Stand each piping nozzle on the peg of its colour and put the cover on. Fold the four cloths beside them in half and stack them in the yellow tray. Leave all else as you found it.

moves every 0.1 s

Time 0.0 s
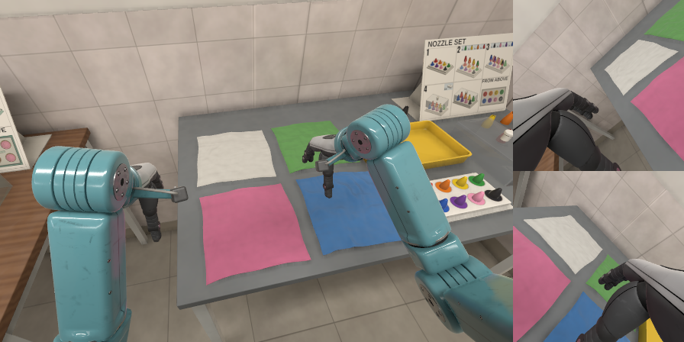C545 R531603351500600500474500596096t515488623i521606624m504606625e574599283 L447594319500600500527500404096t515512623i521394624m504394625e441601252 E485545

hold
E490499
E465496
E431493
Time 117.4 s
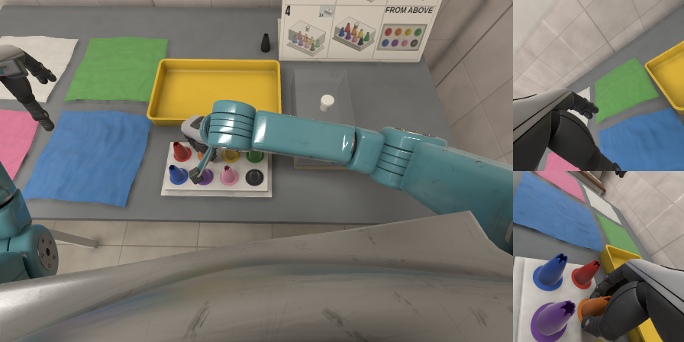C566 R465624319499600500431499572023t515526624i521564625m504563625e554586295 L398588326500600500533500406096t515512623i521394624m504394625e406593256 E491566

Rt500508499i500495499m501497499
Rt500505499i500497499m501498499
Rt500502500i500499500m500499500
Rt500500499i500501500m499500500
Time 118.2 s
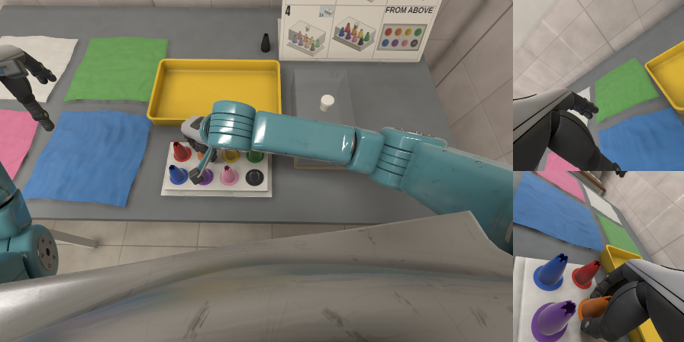C566 R465624319499600500430499572028t514523624i521566625m504566625e554586295 L398588326500600500533500406096t515512623i521394624m504394625e406593255 E491566

Rt500491500i500511500m500511500
Rt501493500
hold
Rm500503500
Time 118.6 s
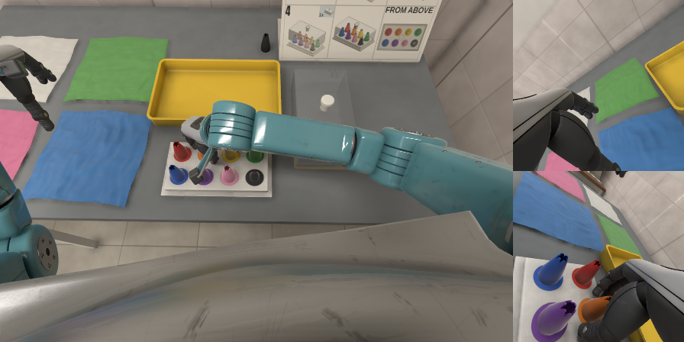C566 R465624319499600500431499572046t515516624i521577625m504577625e554586295 L398588326500600500533500406096t515512623i521394624m504394625e406593255 E491566

hold
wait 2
R500490500t500499500i500502500m501502500
R500478500
R500465500
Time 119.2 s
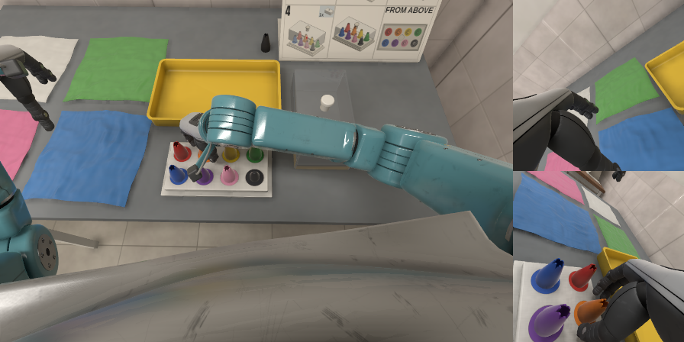C566 R465620319499600500431499572049t515515624i521579625m504579625e554585296 L398588326500600500533500406096t515512623i521394624m504394625e406593255 E491566

R501459503500501500500
R507464513500503499500
R514475525499506499500e505485514
R520486535499508500500e511487511
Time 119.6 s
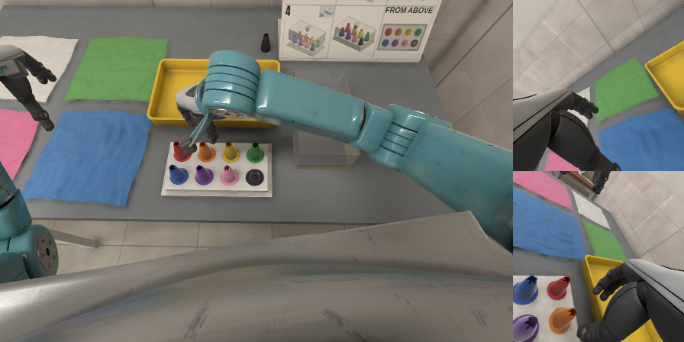C566 R468605324500600500434500575049t515515624i521579625m505579625e554579301 L398588326500600500533500406096t515512623i521394624m504394625e406593256 E491566

R522494539500509500500e513490507
R523497540500510500500
R522498540500510499500
R521499541501510498500
